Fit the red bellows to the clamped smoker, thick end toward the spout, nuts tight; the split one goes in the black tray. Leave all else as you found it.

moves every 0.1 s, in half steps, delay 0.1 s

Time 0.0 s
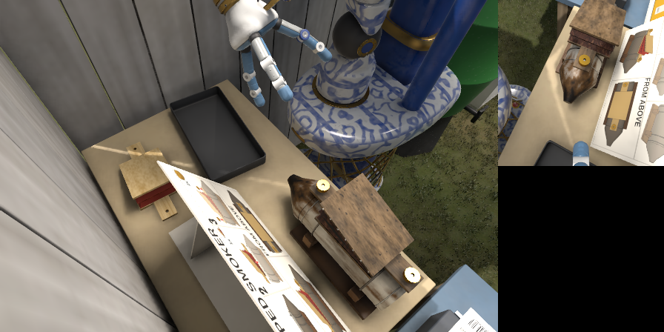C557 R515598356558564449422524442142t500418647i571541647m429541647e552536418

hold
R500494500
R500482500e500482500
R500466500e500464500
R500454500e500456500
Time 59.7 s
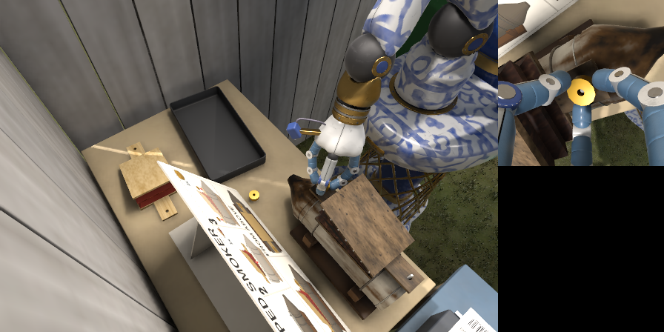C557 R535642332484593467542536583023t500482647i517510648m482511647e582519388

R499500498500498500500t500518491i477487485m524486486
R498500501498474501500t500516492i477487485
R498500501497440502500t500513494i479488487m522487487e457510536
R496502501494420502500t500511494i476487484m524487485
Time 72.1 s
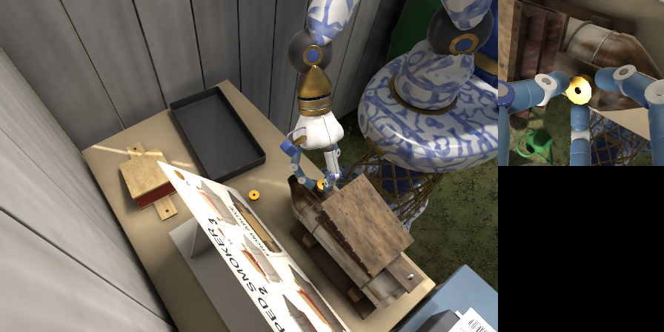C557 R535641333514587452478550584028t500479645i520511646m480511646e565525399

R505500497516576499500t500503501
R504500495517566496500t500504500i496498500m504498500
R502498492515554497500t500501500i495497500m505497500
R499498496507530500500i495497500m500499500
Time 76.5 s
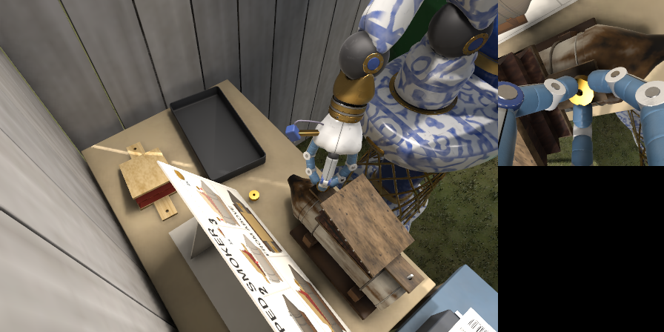C557 R535641332491593464523537590015t500488643i515506646m485511646e579520389

R497502495493400500500
R497502495494400499500
R498502494497400499500
R500502493500400500500
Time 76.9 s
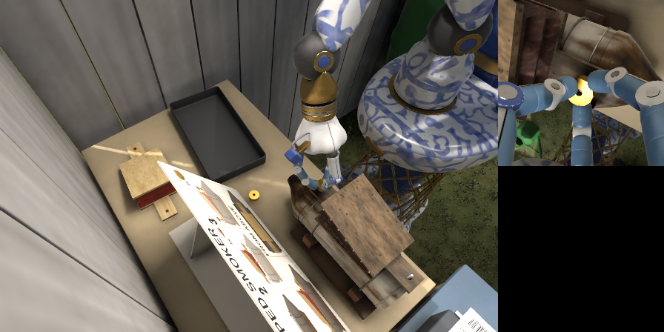C557 R535642332520591463458542581015t500488643i515506646m485510646e565526393

R503502493502400503500
R504502492502400506500
R505502494500400507500e464530471
R507502495500400507500i476489485m523485485e474526472
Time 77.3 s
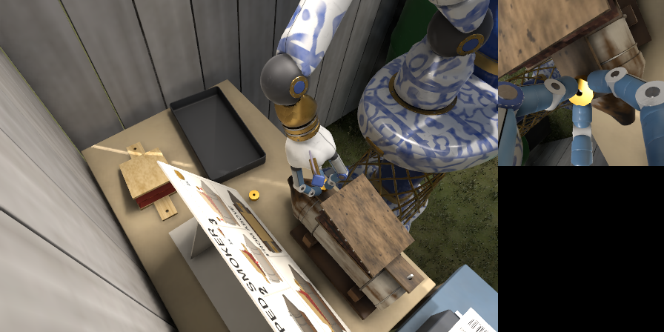C557 R534642332537592487413540531015t500488643i515506646m485510646e554533388

R506504498502426506500t500506497i488494494m512492494e487516477
Rt500499500i500499500m501500500
R502504503498516494500i501500500m500501500
R497504507498562482500t500497501i501500500m500500499
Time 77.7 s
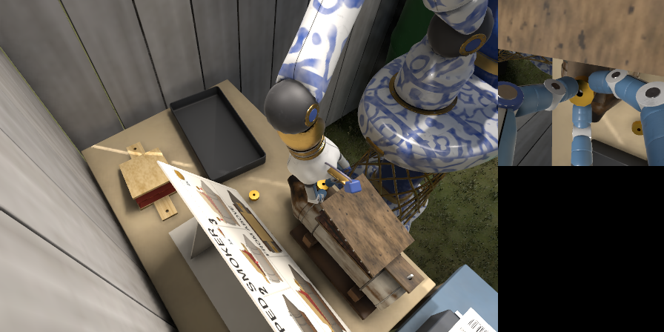C557 R535642331535593506408536485016t500488643i515508646m483511647e550537384

R496502508497588478500t500497501i501500499m499500499
R497502509494596480500t500496501i501501499m498500499
R501500512493598486500t500496501i501501499m498500500
R502500511493598490500
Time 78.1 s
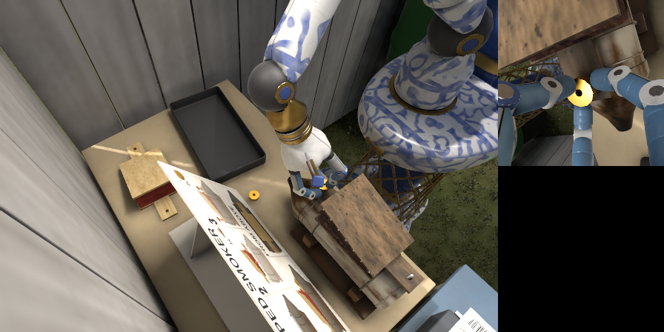C557 R534642332544588480420548535021t500486643i518508646m482513646e551535391

R504500509497598495500t500499500e554460541
R506498508500598500500t500501499
R508498504507598503500t500499500i502502500m500499500
R509500499514598503500t500494503i501503501m499499500
